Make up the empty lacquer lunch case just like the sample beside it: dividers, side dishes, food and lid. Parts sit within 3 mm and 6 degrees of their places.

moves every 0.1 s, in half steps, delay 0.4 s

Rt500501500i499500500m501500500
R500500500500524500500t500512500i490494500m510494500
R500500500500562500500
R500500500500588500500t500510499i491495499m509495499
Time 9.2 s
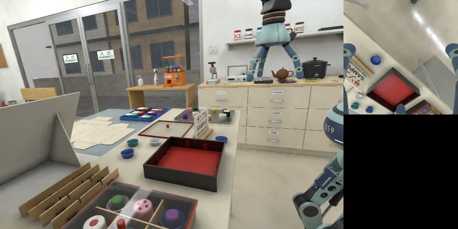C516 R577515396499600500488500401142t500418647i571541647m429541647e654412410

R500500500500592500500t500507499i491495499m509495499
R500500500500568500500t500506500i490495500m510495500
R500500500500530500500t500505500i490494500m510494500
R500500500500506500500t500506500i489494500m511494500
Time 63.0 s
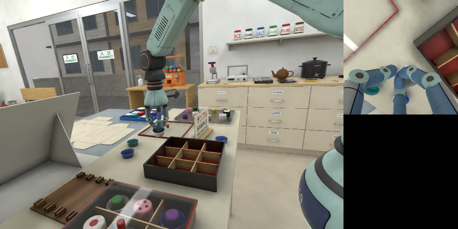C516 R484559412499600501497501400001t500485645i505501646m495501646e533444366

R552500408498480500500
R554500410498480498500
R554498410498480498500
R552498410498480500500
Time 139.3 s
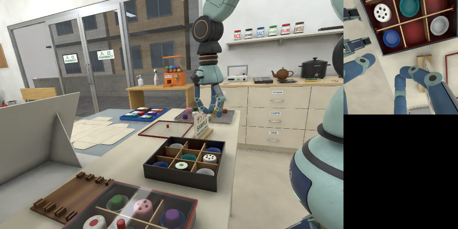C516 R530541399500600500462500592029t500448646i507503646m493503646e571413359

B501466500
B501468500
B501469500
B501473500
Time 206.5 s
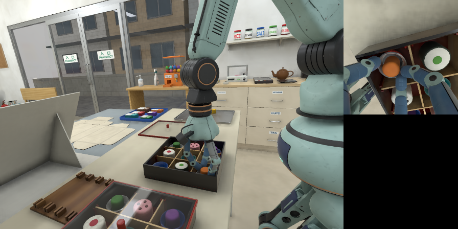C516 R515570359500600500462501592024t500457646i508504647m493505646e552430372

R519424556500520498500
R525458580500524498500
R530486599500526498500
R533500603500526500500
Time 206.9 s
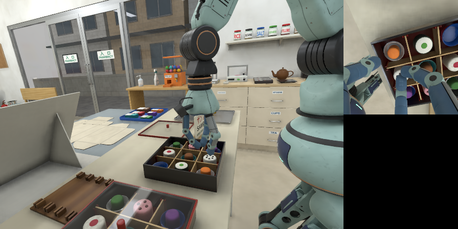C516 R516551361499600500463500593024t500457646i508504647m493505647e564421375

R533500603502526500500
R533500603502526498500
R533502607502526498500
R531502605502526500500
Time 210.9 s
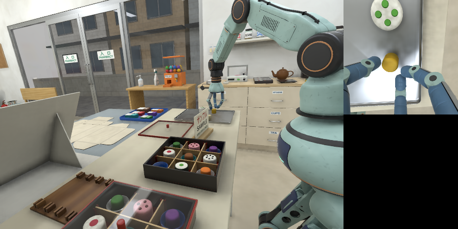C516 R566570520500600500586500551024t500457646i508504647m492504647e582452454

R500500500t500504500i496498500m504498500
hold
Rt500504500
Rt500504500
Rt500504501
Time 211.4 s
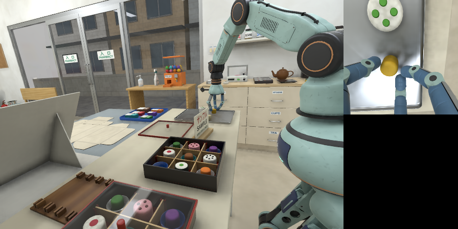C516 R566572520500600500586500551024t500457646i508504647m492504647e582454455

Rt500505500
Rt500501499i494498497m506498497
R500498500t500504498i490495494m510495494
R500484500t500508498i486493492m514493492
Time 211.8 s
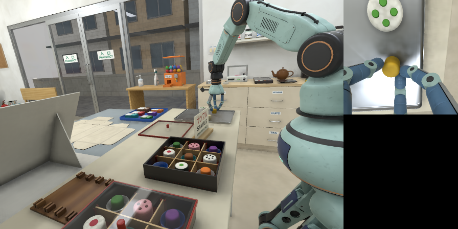C516 R566572520500600500586500551019t500463646i507503648m493503648e582454455

R500464500i486493491m514493491
R500436500t500508498
R500416500i486493492
R496400496
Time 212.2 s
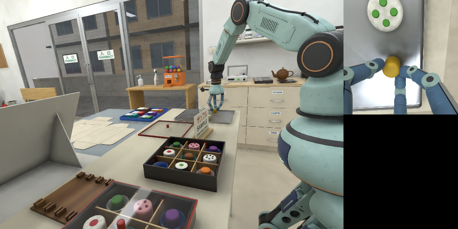C516 R566572520500600500586500551016t500464646i506502647m494502647e582454455

R493402485
R478420458
R464448431498502498500
R455476414
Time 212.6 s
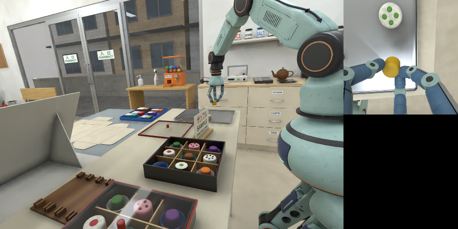C516 R566557520500600501586500551015t500464646i506501647m494502647e583447451

R452492408
R452500406
R450500403
R450500403
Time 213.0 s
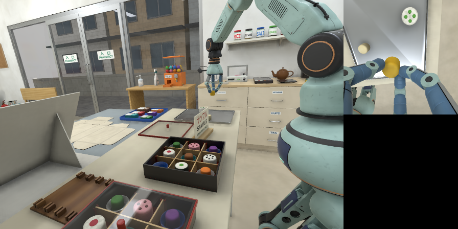C516 R560542509500600501586499551015t500464646i506501648m494502647e583435440

R452500406
R450500403
R452500406
R450500403
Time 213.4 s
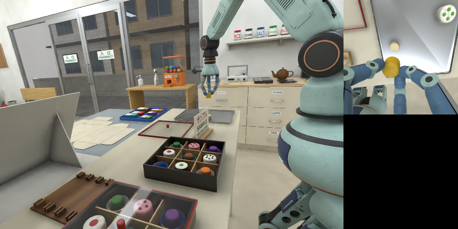C516 R549541488501600501586499551015t500464646i506501648m494502647e580427427

R450498403
R452498406
R452500406
R450500405
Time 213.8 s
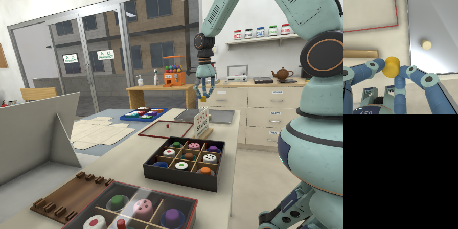C516 R538541467500600501586499551015t500464646i506501648m494502647e578422415

R452500408498502500500
R450500403
R450500403
R450500405500500502500
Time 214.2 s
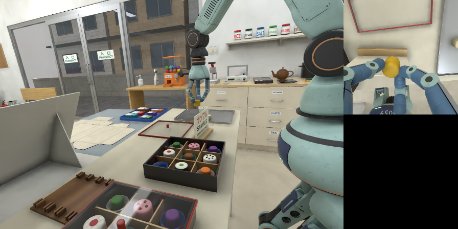C516 R528541445500600500586499551015t500464646i506501648m494502647e576419406

R450500405
R452500408
R450500405
R448500405
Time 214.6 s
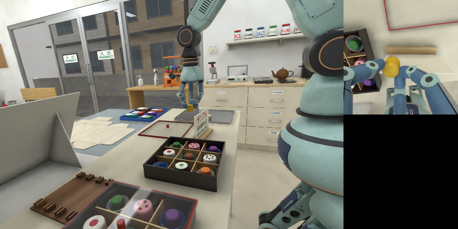C516 R517541424501600500587499550015t500464646i506501648m494502647e573418398

R448500403
R450500405
R450502405
R452506406498502500500
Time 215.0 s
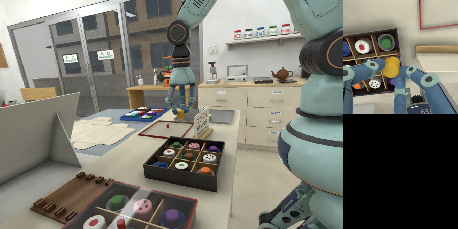C516 R506541403500600501587500550015t500464646i506501648m494502647e569419392

R455516412
R467548439
R483580468
R493580489
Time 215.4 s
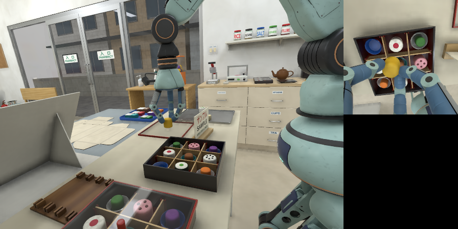C516 R495542382500600501587499550015t500464646i506501648m494502647e562422385

R498560498
R500532500
hold
hold
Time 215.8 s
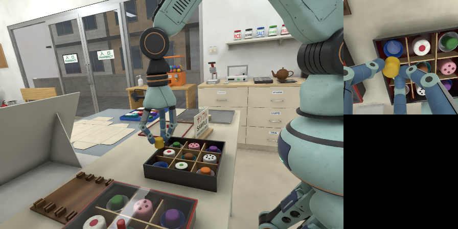C516 R489554370501600500587499549015t500464646i506501648m494502647e552429379

hold
R502518502
R502536502
R500542502
R500538500
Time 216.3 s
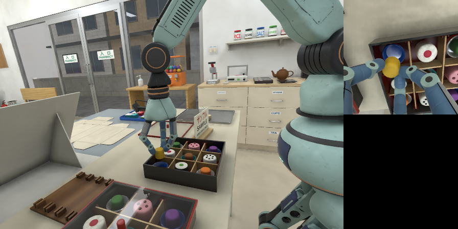C516 R489560370500600500587500549015t500464646i506501648m494502647e548433378

R500532500
R500520500
R500510500
hold
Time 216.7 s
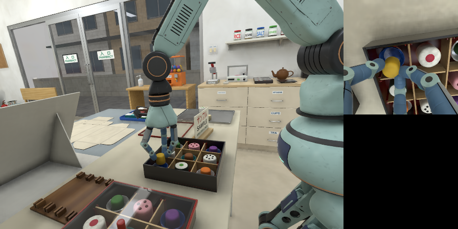C516 R489566371500600500587500549015t500464646i506501648m494502647e544436378

hold
Rt500493500i502503500m498503500
hold
Rt500493500
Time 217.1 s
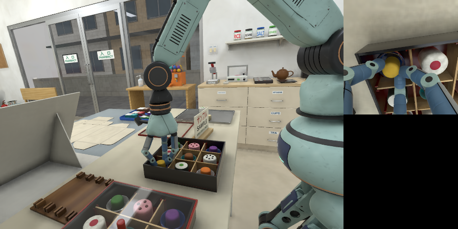C516 R489571371500600500587500549015t500464646i506501648m494502647e542439378

Rt500494500i501503500m501501499
Rt500498500i501504500
Rt500501500i501504500
Ri501505500
hold
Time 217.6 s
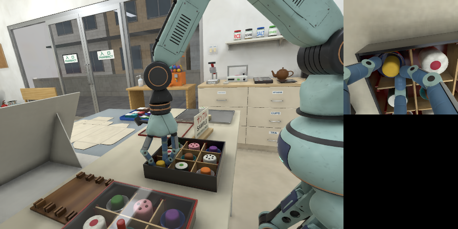C516 R489571370500600500587500549023t500458646i507503647m492504647e542439378

Ri501505501
Ri500503501
Ri498501501
Ri497500500
R502498500i497499500
R500478500i499499500
R499454506500498500500i501500500m501500500
R500438528500488500500
R499434554500478500500
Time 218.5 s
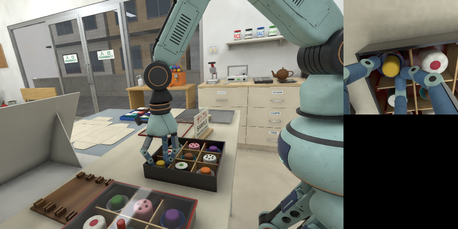C516 R489571371500600500587500549023t500457646i506504646m492504647e542439378

R499456580500474500500
R500482598500472500500
R501498604500472500500
R499500604500472500500
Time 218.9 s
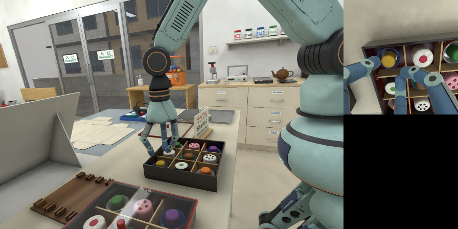C516 R489560375500600500584500554024t500457646i507504647m492504647e547434380

R501500604500472500500
R501500604502472500500
R501500604502470500500
R499500602500472500500
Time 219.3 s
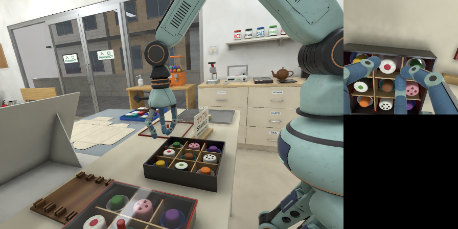C516 R489556396500600499571501571024t500457646i507504647m492504647e550431389

R499500602500472500500
R501502602502472500500
R501502602502472500500
R499500602502472500500
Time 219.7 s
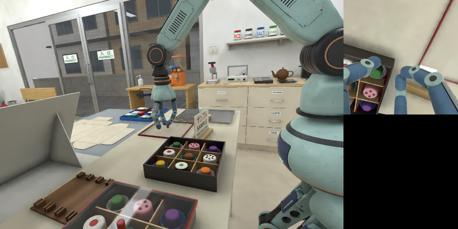C516 R489556419500600499554501584024t500457646i507504647m492504647e550434399

R499500602500472500500
R500502598500472500500
R500514572502478500500
R500524544502486500500
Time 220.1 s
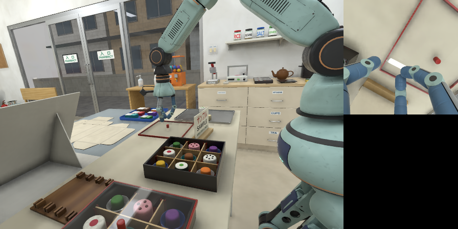C516 R489556442500600499534500594024t500457646i507504647m492504647e549438410

R500518518
R500506504502498502500
hold
R500500498500500500500
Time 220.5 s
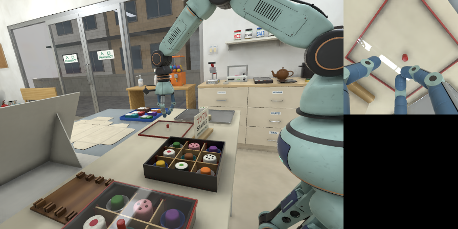C516 R489558460501600500517500599024t500457646i507504647m492504647e548445419

hold
hold
R500508500t500505500i511506500m489506499
R500514500t500511500
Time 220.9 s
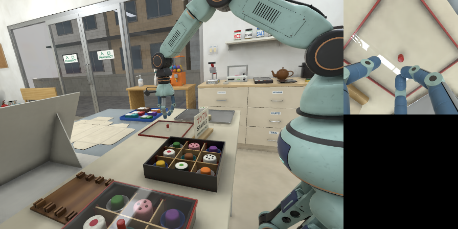C516 R489560462500600500515500599024t500457646i507504647m492504647e548447421

R500518500t500511500m491505500
R500518500t500511500
R500520500t500511500i502501500
R500520502t500501500i499499499m502499499
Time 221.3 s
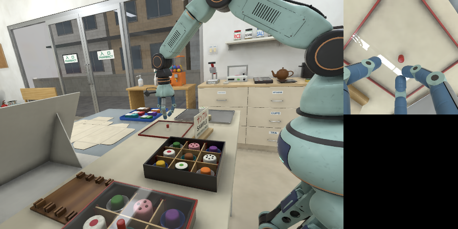C516 R489561461500600500515500599029t500460646i511507646m488507646e547447421

R500532502t500502499i494496497m506497497
R500544500t500501500i499500500m501500500
R500542500t500506499i497498499m503499499
R500530500t500508498i495497497m506497497
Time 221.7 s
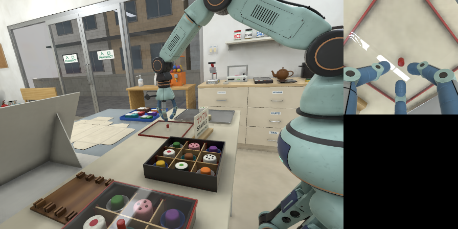C516 R489565462500600500515500599029t500474646i518510647m482510647e546449422

R502516500t500503500i504502501m497502501
Rt500499501i502501501m498501501
Rt500499502i506504503m494503503
hold
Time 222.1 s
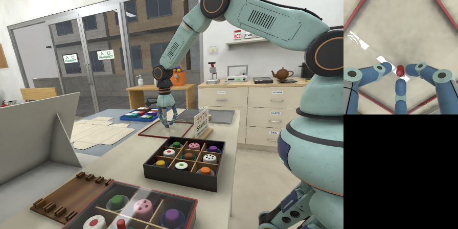C516 R489573462500600500515500599021t500477646i514508645m486509645e544454424

Rt500504500i497499501m502498501
Rt500505500i496498500
R498500500t500505500i495497500m505497500
Rt500505500i495497500m505497500
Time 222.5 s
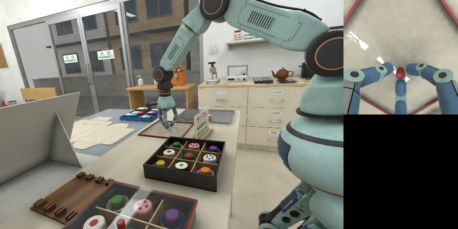C516 R489574462500600500515500599024t500479646i517510646m484510646e543455424

Rt500505500i496497500m505498500
Rt500505500i495497500m505497500
Rt500501499i498499499m502499499
Rt500509495i487493492m513492492
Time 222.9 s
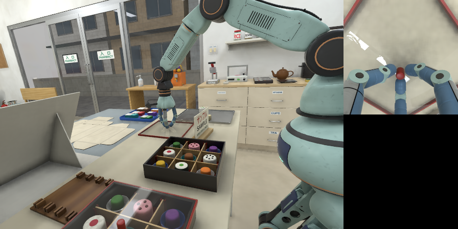C516 R489574462500600500515500599015t500484647i513508647m487507647e543455424

Rt500518489i477487483m524486482
Rt500524485i471483476m530483475
Ri472484477m529484476
hold
Rt500519489i476486482m524485482
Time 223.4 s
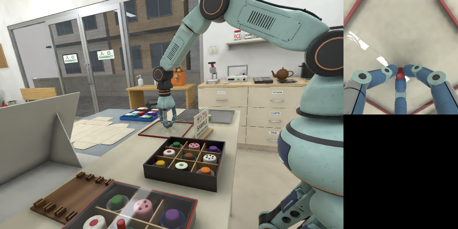C516 R489574462500600500515500599010t500486647i510506647m489506647e543455424

hold
hold
hold
hold
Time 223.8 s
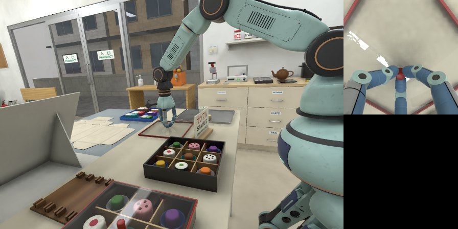C516 R489575462500600500515500599007t500488646i509506646m490506646e543455424

hold
R500496500
R500482500
R500462498
R500434500
R500410500t500520488i475485481m526485480
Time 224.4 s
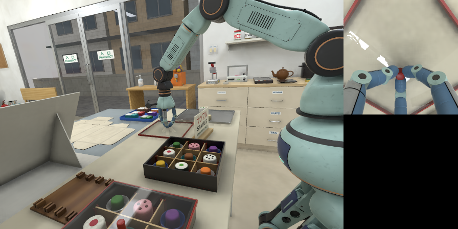C516 R489574462500600500515500599007t500488646i509506646m490506646e543455424

R500396498t500523486i473483478m528483477
R503394490
R509410463
R514432433
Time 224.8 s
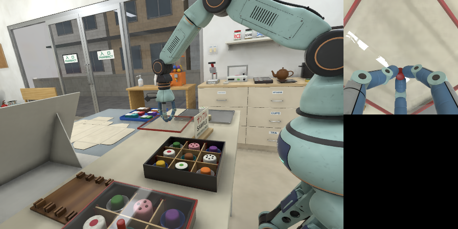C516 R489564462500600500515500599007t500488646i509506646m490506646e546450422

R518460409
R523486396
R523498394500498498500
R523500396
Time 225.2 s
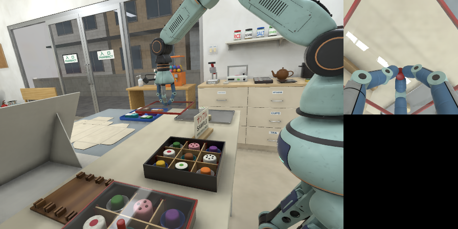C516 R490543456500600500515500599007t500488646i509506646m490506646e553438416

R523500392
R523500392498500500500
R523500394
R523498394
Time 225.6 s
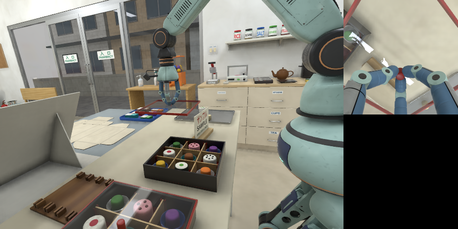C516 R496540431500600501514499599007t500488646i509506646m490506646e560426402

R523498392
R523500392
R523502396498498500500
R521510401
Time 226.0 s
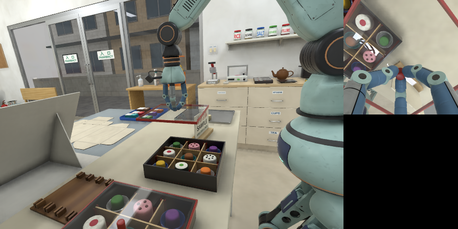C516 R501540410500600501514499599007t500488646i509506646m490506646e564422395

R517544423
R510574455
R504578480
R500560496
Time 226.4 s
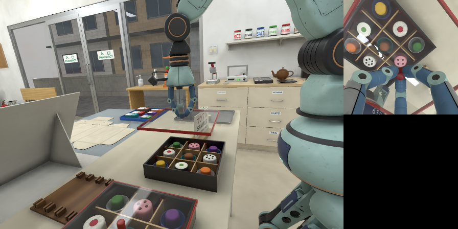C516 R506541386500600501513500599007t500488646i509506646m490506646e569418386

R500534502500500500500
hold
hold
hold
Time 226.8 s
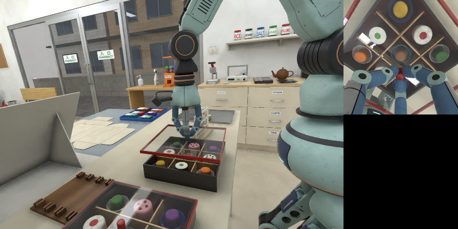C516 R508555377500600500513500599007t500488646i509506646m490506646e562422382

R500510500498504500500
R500520498498508498500
R500522500
R498520500
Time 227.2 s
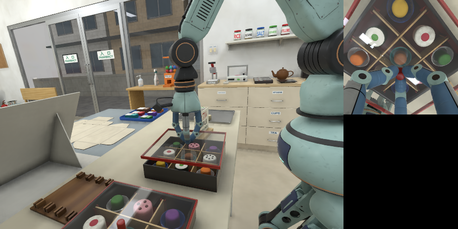C516 R508558378500600500513500599007t500488646i509506646m490506646e558425382

R500516500
R500512500
R500508500
R500508500
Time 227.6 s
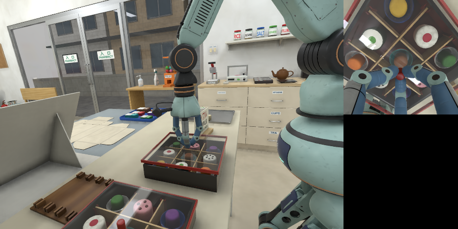C516 R508562378501600499517500599007t500488646i509506646m490506646e556426382

R500508500
R500508500
R500506500
hold
